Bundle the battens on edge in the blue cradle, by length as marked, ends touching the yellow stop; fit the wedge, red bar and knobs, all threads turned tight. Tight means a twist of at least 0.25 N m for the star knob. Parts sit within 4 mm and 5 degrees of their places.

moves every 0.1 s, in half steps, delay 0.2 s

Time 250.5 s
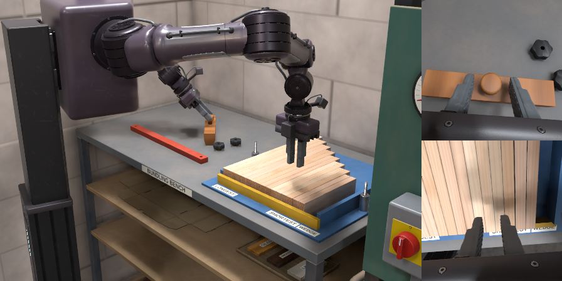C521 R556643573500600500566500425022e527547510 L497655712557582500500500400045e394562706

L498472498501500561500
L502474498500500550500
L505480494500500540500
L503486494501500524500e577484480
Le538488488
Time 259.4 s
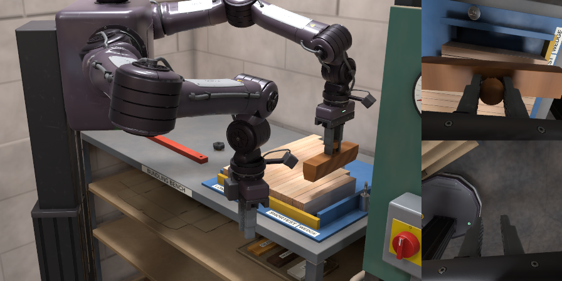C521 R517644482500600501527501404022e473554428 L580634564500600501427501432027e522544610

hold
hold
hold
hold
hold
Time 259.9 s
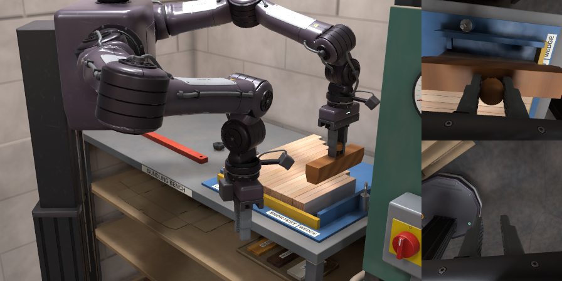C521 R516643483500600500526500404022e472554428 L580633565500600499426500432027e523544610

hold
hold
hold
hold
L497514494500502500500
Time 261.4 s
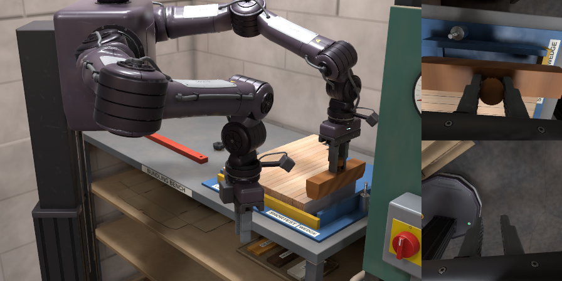C521 R516643482500600500526500404022e472554427 L581643562500600500425500434027e524550606

L498534504
L496532502
L496528502
L496526504
L495530506
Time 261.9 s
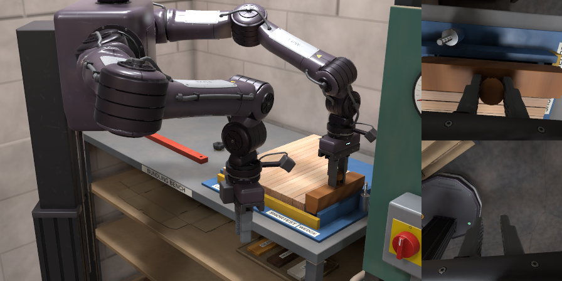C521 R516643482500600500526500404022e472554427 L581653561500600500424500435027e524556604

L496538504
L496540504
L496540504
L494536503
L494526503
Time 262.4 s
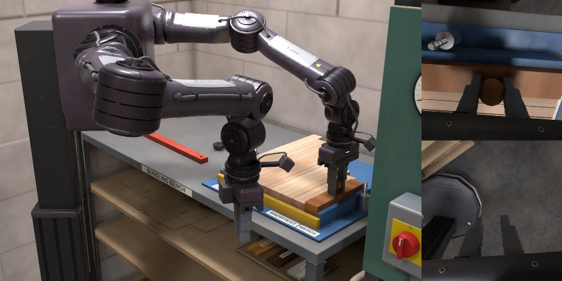C521 R516643482500600500526500403022e473554428 L581659562501600500425500434027e524561602

hold
hold
hold
L494514503
L494510503500500502511
L494506503
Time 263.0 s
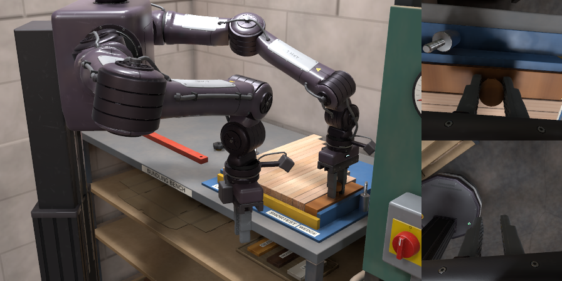C521 R516643482500600500526500403022e473554428 L581660562501600500425500434027e524561601

L494502503
hold
L495498506
L495480506
L495458506500500500500
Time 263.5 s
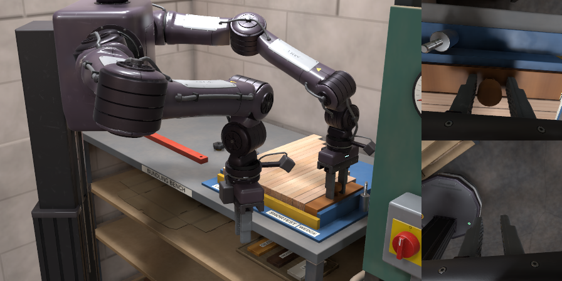C521 R516643482500600500526500403022e472554427 L581660561500600500424500434038e524561602

L489432513500492500500
L475422521500482500500
L457448541500464500500
L443482556500448500508
L439498564500442502500
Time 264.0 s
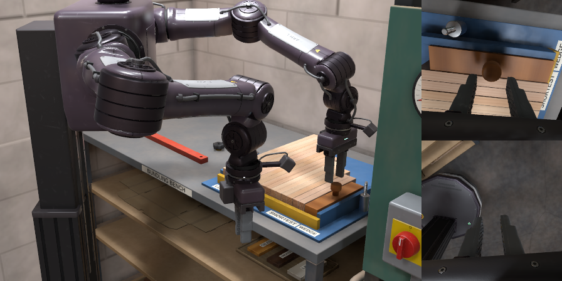C521 R516643482500600500526500404022e472554427 L578646565500600500432500427038e524551615

L438500566500442502500e485492579
L437502563500440500500e479488576
L437502561500440500500e476498574
L437502563500442502500e472494567
L437500563500442502500e469492565
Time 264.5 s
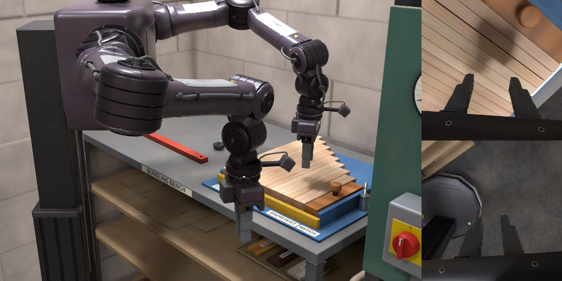C521 R516643482500600500526500403022e472554427 L561645582500600500481500402046e519550640

L437502563500440500500e462500570
L439504564500440500500
L439502564500440502500
L439500564500440502500
L437502561500442500500
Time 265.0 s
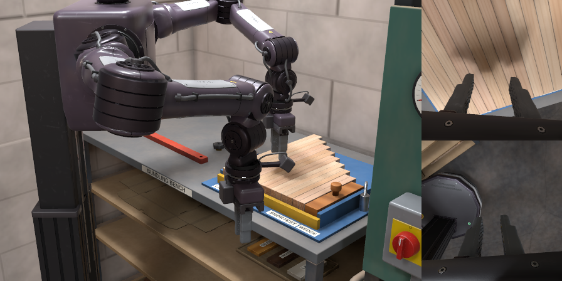C521 R516643482500600500526500404022e472554427 L544646599500600500537500407046e507550660

L437502561500442500500
L439502564500440502500
L441502562500440502500
L439502562502442500500e427508544
L439502562502442500500e421506539
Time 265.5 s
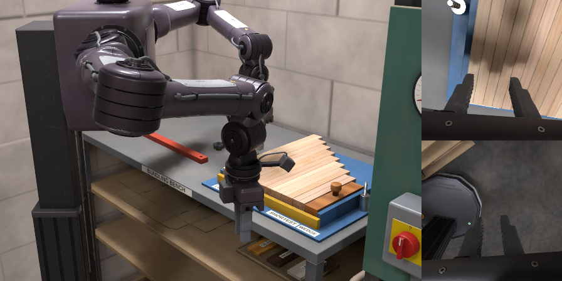C521 R516643482500600500526500403022e472554427 L527646616500600499582500443046e487554676

L439502562500442500500e411510536
L439500562500442500500
L437502561500442502500
L437502561500442502500
L439502562500440500500
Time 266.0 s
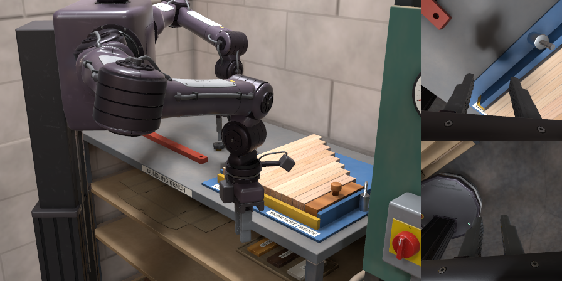C521 R516643482500600500526500403022e472554427 L510647633500600500600500496046e460558686

L439502560500442500500
L441502558500444500500e401496489
L446502552502450500500e417482485
L459500542502462502500e443480488
L473498527500474500500e465482490
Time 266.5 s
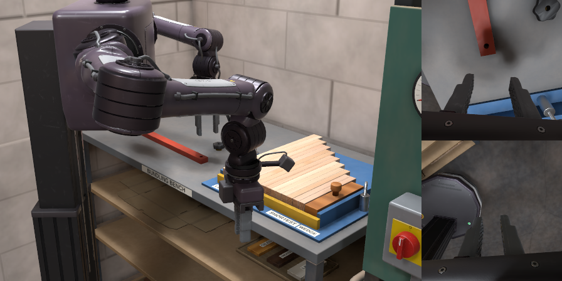C521 R516643482500600500526500403022e473554427 L493648649500600499587500550046e430559684

L486500515500486500500e485486494
hold
hold
hold
hold
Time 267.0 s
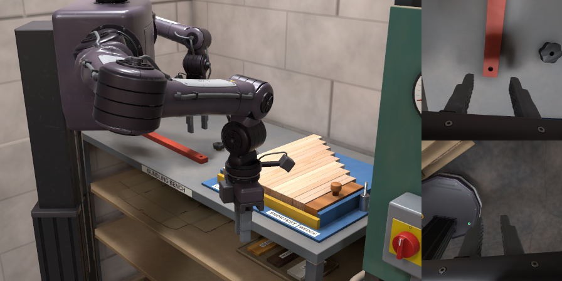C521 R516643482500600500526500403022e473554428 L488648655500600500577500564046e424557682

hold
L498500498
L500500496
hold
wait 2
L484504516
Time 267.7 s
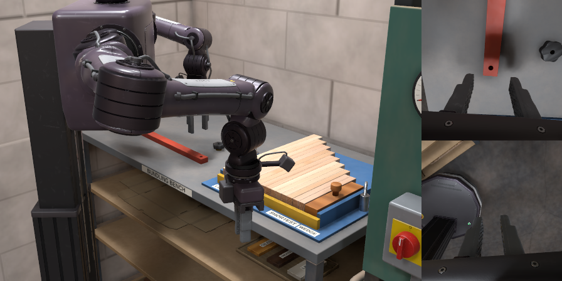C521 R516643482500600500526500403022e473554428 L489648654500600500577500564046e425557683

L468508537e462480484
L451510557e443472473
L440512570
L435516577
L433518579
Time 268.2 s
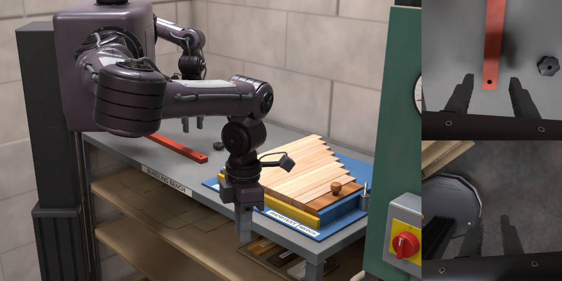C521 R516643482500600500526500404022e472554427 L481650664500600500577500564046e413552677

L433516579e453486467
L435518579e461492471
L446534566
L458552548
L477564526
